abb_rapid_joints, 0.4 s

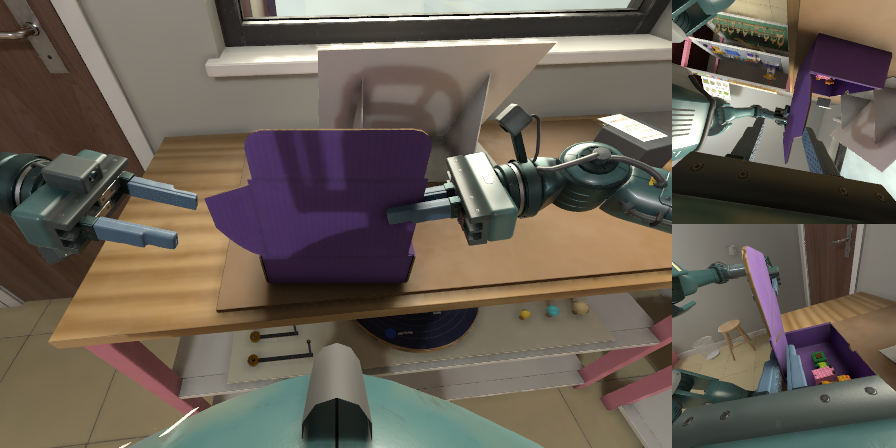R joints 73 66 -81 120 -32 37 -73, 388 -75 169, 2 97 -26, 100 -2 0, 8. L joints 67 84 -71 118 157 -58 -81, 355 184 186, -2 -96 -29, 100 -2 -1, 53. Torso joints 259. Base. Head 0 46. Camera 110 0 428, 70 0 -72, 0 -100 0
T_ROB_R: MoveAbsJ [73.2,66.2,-80.6,119.9,-31.7,37.3,-72.7], vmax, fine, tool0;
T_ROB_R: g_MoveTo 8.3;
T_ROB_L: MoveAbsJ [67.4,83.9,-71.3,118.5,157.4,-57.9,-81.3], vmax, fine, tool0;
T_ROB_L: g_MoveTo 52.8;
Set_torso [258.8];
Set_base [0.0,0.0,0.0];
Set_head [0.1,45.7];

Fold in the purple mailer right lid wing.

T_ROB_R: MoveAbsJ [73.3,66.1,-80.8,119.8,-32.0,37.3,-72.6], vmax, fine, tool0;
T_ROB_R: g_MoveTo 8.6;
T_ROB_L: MoveAbsJ [64.4,82.7,-71.9,123.0,158.0,-51.3,-83.4], vmax, fine, tool0;
Set_base [0.1,0.0,0.0];
Set_head [0.3,45.6];
